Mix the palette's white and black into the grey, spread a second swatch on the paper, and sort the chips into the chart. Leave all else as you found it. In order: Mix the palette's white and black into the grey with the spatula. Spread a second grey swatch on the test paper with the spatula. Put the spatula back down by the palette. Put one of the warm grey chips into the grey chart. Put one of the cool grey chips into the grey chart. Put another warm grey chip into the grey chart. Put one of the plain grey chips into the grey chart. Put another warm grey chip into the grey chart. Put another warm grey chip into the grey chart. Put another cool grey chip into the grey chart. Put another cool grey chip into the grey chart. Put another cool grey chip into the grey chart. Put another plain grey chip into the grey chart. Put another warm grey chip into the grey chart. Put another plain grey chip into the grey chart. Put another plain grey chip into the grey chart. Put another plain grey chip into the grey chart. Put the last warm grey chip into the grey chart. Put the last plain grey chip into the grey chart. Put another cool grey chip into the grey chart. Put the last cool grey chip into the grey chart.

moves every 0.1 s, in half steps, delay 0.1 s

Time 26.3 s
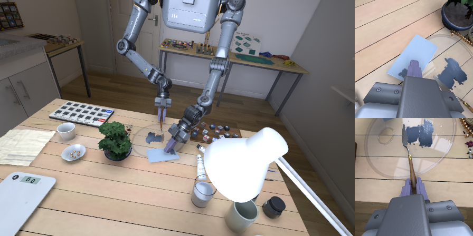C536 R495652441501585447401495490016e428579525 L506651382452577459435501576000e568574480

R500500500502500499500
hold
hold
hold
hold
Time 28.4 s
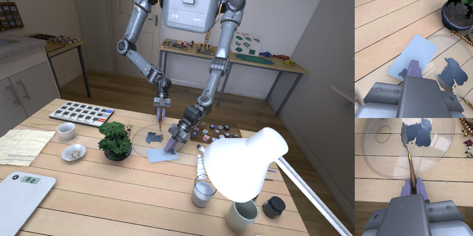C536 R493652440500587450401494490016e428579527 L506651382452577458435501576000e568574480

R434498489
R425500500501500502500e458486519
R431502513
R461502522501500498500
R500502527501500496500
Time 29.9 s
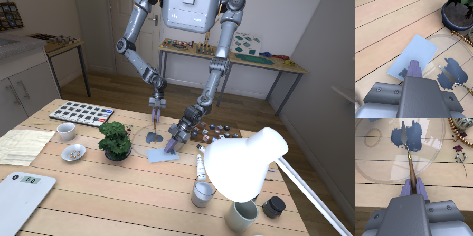C536 R482651438498588452401492490016e424578529 L506651382452577459435501576000e568574480

R452504521501502498500
R485502526500500494500
R527502525501500496500
R556500520
R576500508
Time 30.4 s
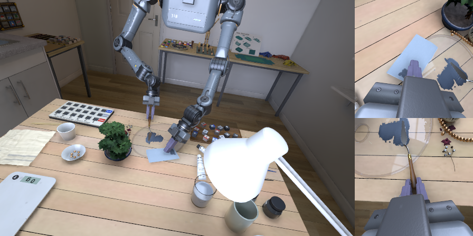C536 R482652444500588452401495490016e422579533 L506651382452577458435501576000e568574480

R575500498
R555500489
R528500489502500499500
R494500502
R464502513
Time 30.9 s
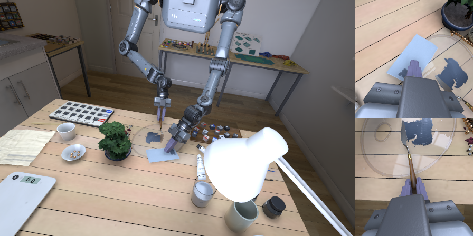C536 R493651442500588453401495490016e429581529 L506651382452577459435500576000e568574480

R439502512e461490522
R428500503e459488523
R430500490502500501500e470490518
R445500483
R485498477501500504500
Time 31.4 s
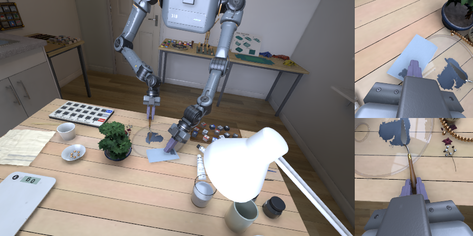C536 R477652442500589454401495490016e421578534 L506651382452577458435501576000e568574480

R525498480502500506500
R559500486
R572500497
R572502511499500498500
R558502520500500494500
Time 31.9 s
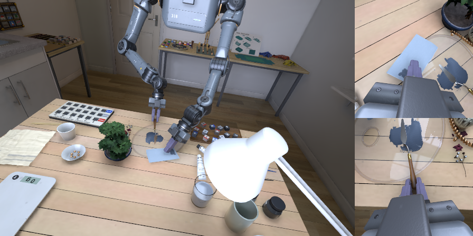C536 R488651439498589455401493490016e428580528 L506651382452577459435501576000e568574480

R522502525
R485502526
R451500517
R429500507
R425500496502500501500
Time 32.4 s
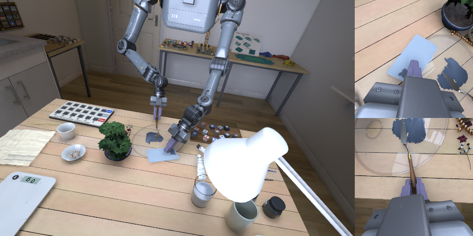C536 R486652444500589455401495490016e427580531 L506651382452577458435500576000e568574480

R438502488e477490507
R471500480501502504500
R507498475502502506500
R547498483501500504500
R569500493
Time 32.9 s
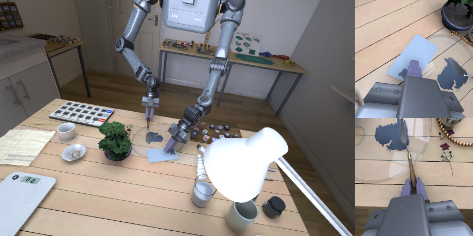C536 R478651439497590456401493491016e424579532 L506651382452577458435501576000e568574480

R575502506501500498500
R567502515500500494500
R536502522
R500502527
R461502522
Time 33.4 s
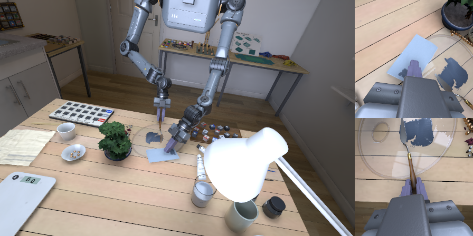C536 R493652441500590456401495491016e432581528 L506651382452577459435500576000e567574480

R435500512502500499500
R425500500
R430500490e471492515
R459500481501500504500
R492498475502500506500
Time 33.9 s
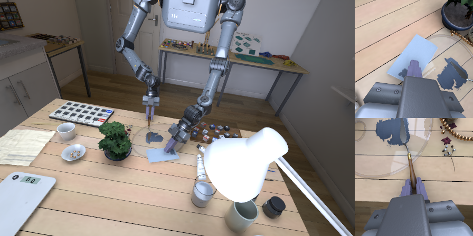C536 R476652441499590457401494490016e423579534 L506651382452577458435500576000e568574480

R533498479
R564500489501500502500
R576502502502500499500
R572502511501500496500
R547502523
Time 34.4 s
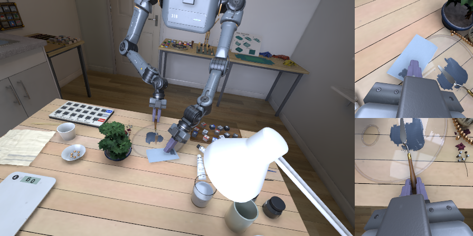C536 R489652439498591458401493490016e431581528 L506651382452577459435500576000e568574480

R515502527501500498500
R475500522
R442500516
R424500505e460490525
R428502497
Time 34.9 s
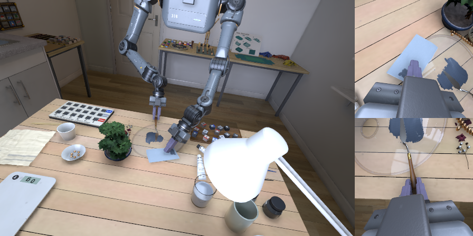C536 R485652444499591459401495491016e429581532 L506651382452577458435500576000e568574480

R456500495
hold
hold
hold
R500500500
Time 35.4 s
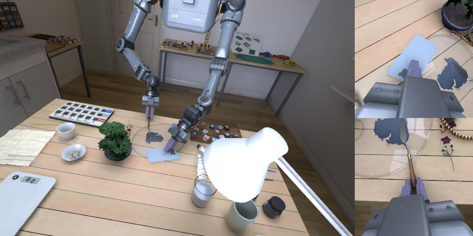C536 R477652443499591459401495491016e424580535 L506651382452577458435501576000e568574480

R496500495501500502500
R488500483501500504500
R504500478501500504500
R536498483501500504500
R565500493502500501500
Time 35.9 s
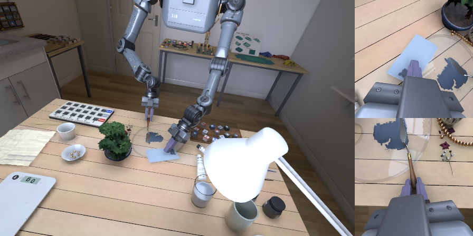C536 R478652439497591459401493490016e426580532 L506651382452577458435501576000e568574480

R576502502501500498500
R566502511
R550500518499500496500
R528500516
R511502509501500498500
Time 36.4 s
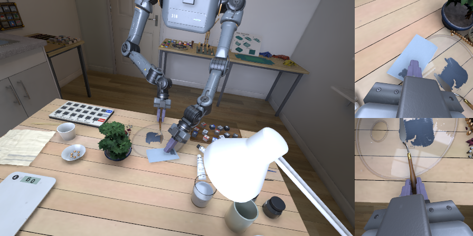C536 R494652441499592460401495490016e434582527 L506651382452577459435500576000e568574480

hold
hold
hold
R483500493503500503500
R466500483504500505500
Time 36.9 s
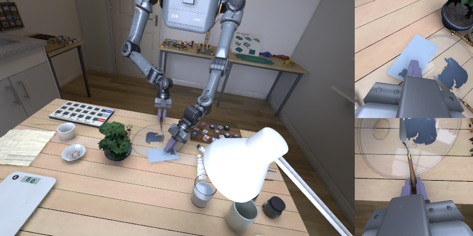C536 R494652440499592461401494490016e435582527 L506651382452577458435501576000e568574480

R445498483504500505500
R431498492e472494511
R426500506
R436502516502500499500
R474502525501500498500
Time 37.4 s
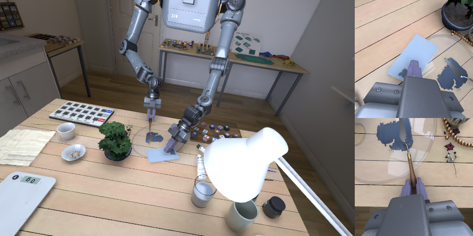C536 R478651439497593463401492490016e430581530 L506651382452577459435500576000e568574480

R513502528501500496500
R549502523
R569502512
R577500499
R566500490
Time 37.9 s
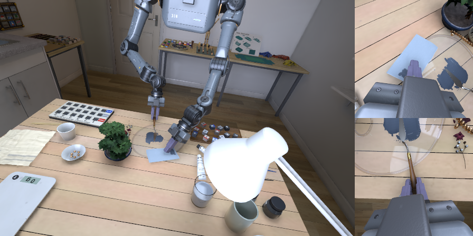C536 R487652444499593463401495490016e430582533 L506651382452577458435501576000e568574480

R533500479502500499500
R494500475502500501500
R458498479501500504500
R434498489502500506500
R423500501
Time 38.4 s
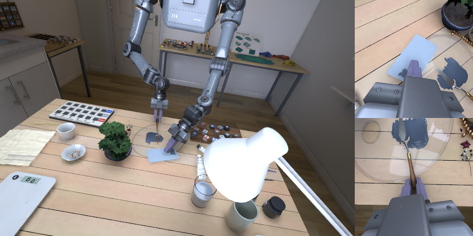C536 R487652438497593465401493490016e436582527 L506651382452577459435500576000e568574480

R430500511e465496528
R461502522501500496500e473498527
R498502528e489502524
R537504526501500498500e507504510
R565502515e522504489
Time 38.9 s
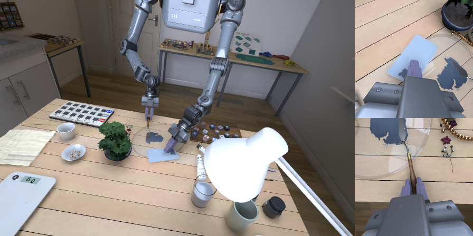C536 R477652443498594465401494490016e429582534 L506651382452577458435501576000e568575480

R576500504e532506475
R571500493e538504467
R543500483502500499500e533502471
R509500476
R468500478501500504500
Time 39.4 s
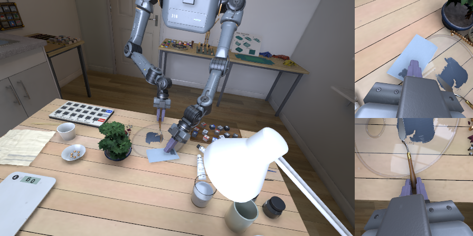C536 R493652440498594466401495490016e438583527 L506651382452577459435501576000e568574480

R439498485502500506500
R425498496
R427500508
R452502521501500498500
R483504526501500496500
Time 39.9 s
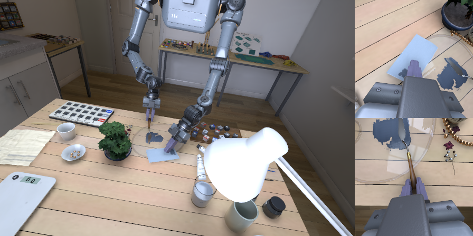C536 R477652439496594467401493490016e433582531 L506651382452577458435500576000e568574480

R527502525
R556502520
R576500508502500499500
R575500498
R554500485
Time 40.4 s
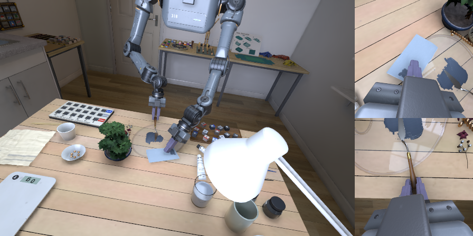C536 R490652443498595468401495490016e437584531 L506651382452577458435501576000e568574480

R523500478
R482500476501500502500
R446498481502500506500
R427498493
R426500504e469496520
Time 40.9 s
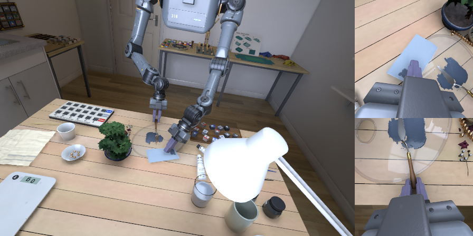C536 R484651438496595469401492490016e437583529 L506651382452577459435500576000e568574480

R443502518501502498500e472498525
R468502525501502496500e482502531
R513504528
R551502522502500499500
R572500511
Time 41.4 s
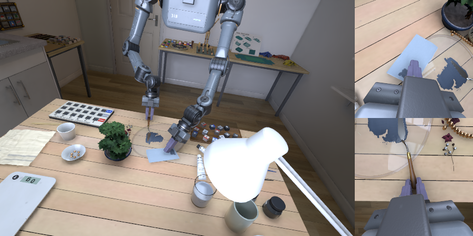C536 R479652443498595469401494491016e433583534 L506651382452577458435501576000e568574480

R576500502
R560500492
R540500488
R508500498502500499500
R476500511
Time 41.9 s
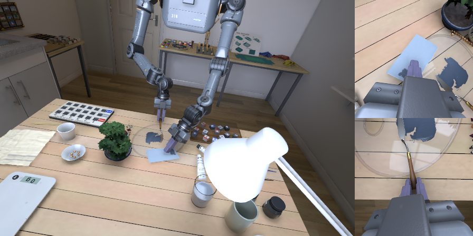C536 R494652442498595470401494490016e441584528 L506651382452577459435501576000e568574480

R445502513
R429502507
R427500495502500499500
R438500488502500501500
R471498480501500504500
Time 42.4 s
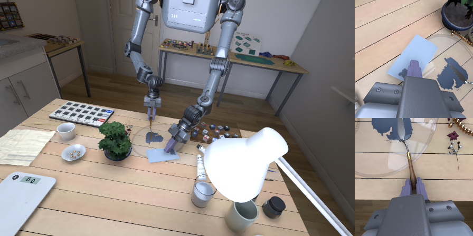C536 R478652443498596471401495490016e436584535 L506651382452577458435501576000e568574480

R508498477502500506500
R547498482
R569500493
R575502506501500498500
R567502515501500496500
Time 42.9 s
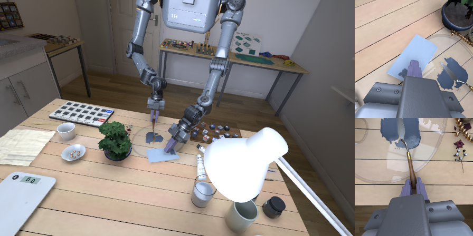C536 R487652438495596473401493490016e440584528 L506651382452577458435501576000e568574480

R536502522
R500502527499500498500
R460502521e474502525
R435500512502500499500e470500526
R424500498
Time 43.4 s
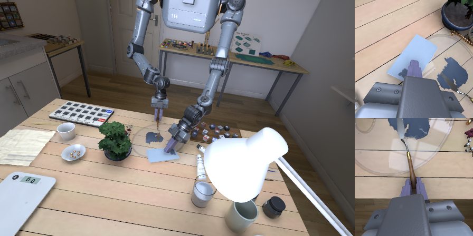C536 R488652443497596473401495490016e440584531 L506651382452577458435501576000e568574480

R431502492
R459500483501500504500
R493498477502500506500
R533498479
R564498489502500501500
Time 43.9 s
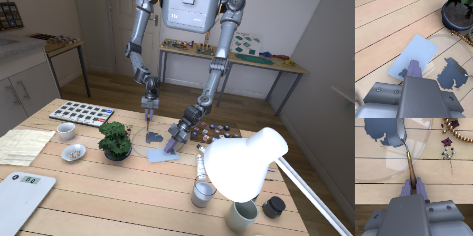C536 R477652439495596474401493490016e438584531 L506651382452577458435501576000e568574480

R575500500502500499500
R572502511501500496500
R546502521
R515502527
R474502523
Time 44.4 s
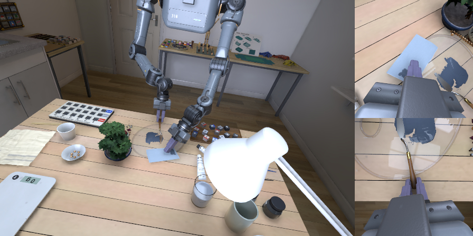C536 R493652441497597475401494490016e445584527 L506651382452577459435500576000e568574480

R442502516
R424500505502500499500
R427500495
R457500496
hold
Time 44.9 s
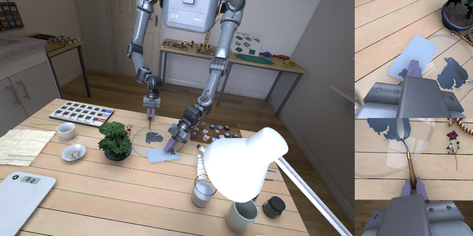C536 R477652443497597476401495490016e439585534 L506651382452577459435501576000e568574480

hold
R500500500
hold
hold
R493500490501500502500
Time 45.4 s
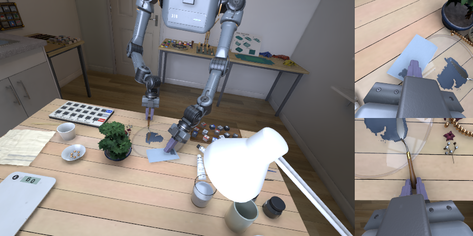C536 R477652443497597476401495490016e439585534 L506651382452577458435501576000e568574480

R491500478501500504500
R518498478501500504500
R555498487
R575500498502500499500
R573502507501500498500
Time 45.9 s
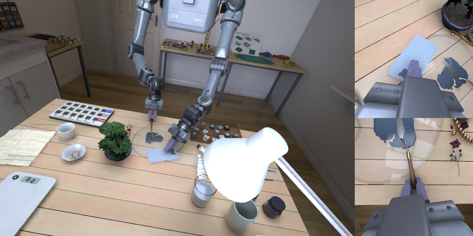C536 R484652438495597477401492490016e442584528 L506651382452577458435501576000e568574480

R559502513
R539502517501500496500
R519502513
hold
hold
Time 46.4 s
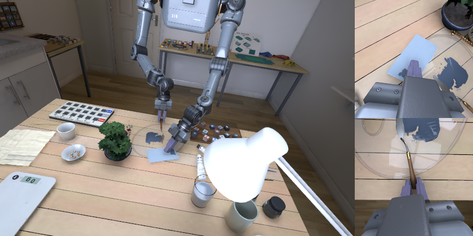C536 R495652441497597477401495490016e447585527 L506651382452577458435501576000e568574480

R485500492501500502500
R468500483501500504500
R445498483502500506500e483494491
R430498490502500506500
R425500502501500502500
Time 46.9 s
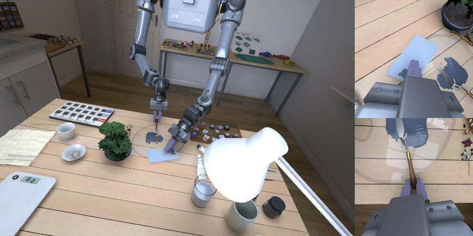C536 R486652438494597478401492490016e446584526 L506651382452577459435500576000e568574480

R436502517
R468502526501500496500
R509502529
R545502524501500498500
R565502515
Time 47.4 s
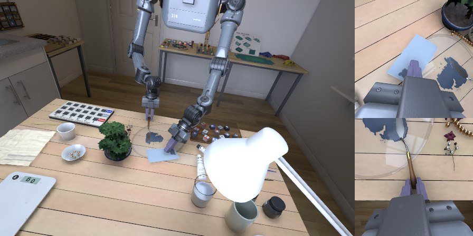C536 R478652443496598479401494490016e441585533 L506651382452577458435501576000e568574480

R576500502
R570500491
R538500480
R503500474501500502500
R463498476501500504500
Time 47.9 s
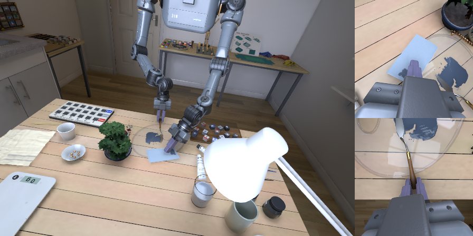C536 R493652440496598479401494490016e448584526 L506651382452577458435501576000e568574480

R436498484502500506500
R422500499
R428502512502500499500
R455502522501500496500
R490502528500502494500
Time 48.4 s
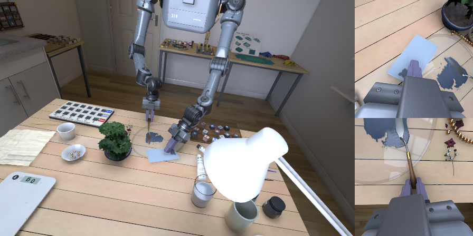C536 R476652439495598481401493490016e444584529 L506651382452577459435500576000e568574480

R529502527
R560502519500500500500
R576500508
R572500497
R551500482502500499500
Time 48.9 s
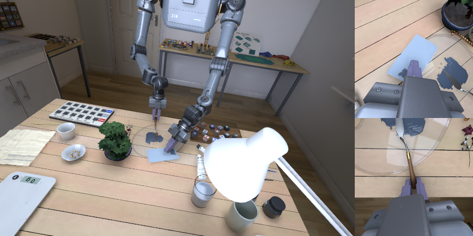C536 R489652444496598481401494490016e446585532 L506651382452577458435501576000e568574480

R521500475
R480498475501500504500e498492473
R444498482502500506500
R424498492
R426500506
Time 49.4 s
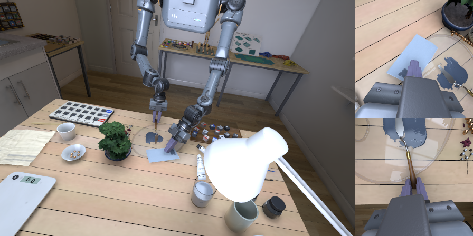C536 R485652438494598482401492490016e448584524 L506651382452577459435501576000e568574480

R445502519
R470504526501500498500
R513504528501500496500
R549502525
R571500514502500499500
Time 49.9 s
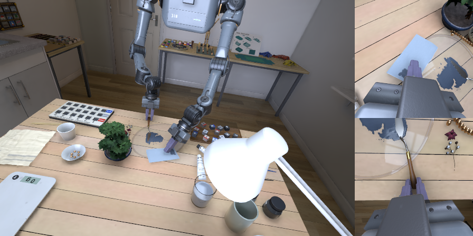C536 R479652443496598482401494490016e444585532 L506651382452577458435501576000e568574480

R574500502
R562500489
R540500486
R509500495
R480500510
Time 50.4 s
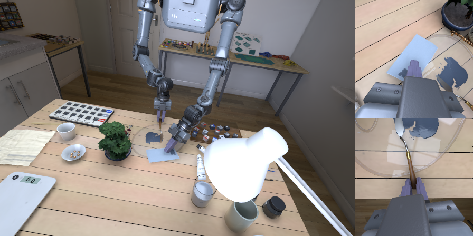C536 R494652442496598483401494490016e450585527 L506651382452577459435501576000e568574480

R450502515502500499500
R431500507
R425500496
R434500489501500502500
R465500481501500504500
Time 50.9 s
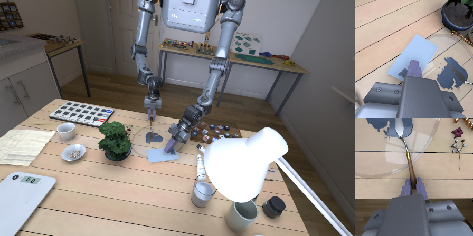C536 R478652443497599484401495490016e447586532 L506651382452577458435501576000e568574480

R501498477502500506500
R542498481
R567500492
R575502504501500498500
R569502512501500496500
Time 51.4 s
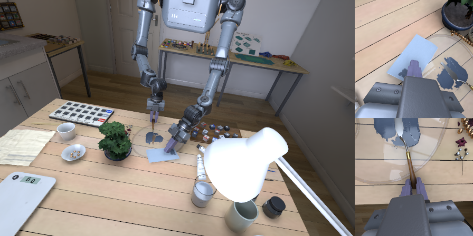C536 R486652438494599485401492490016e449584525 L506651382452577458435501576000e568574480

R542502521
R510502526501500498500
R469500522
R440500514e474504525
R424500505
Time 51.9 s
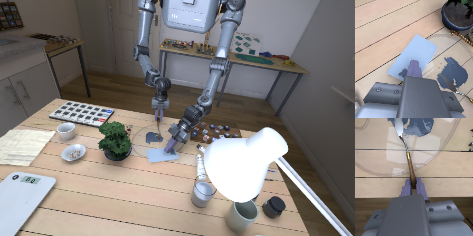C536 R489652443496599486401495490016e451585528 L506651382452577458435501576000e568574480

R429500493
R453500483501500504500
R480500477502500506500
R521498479
R557500487501500502500
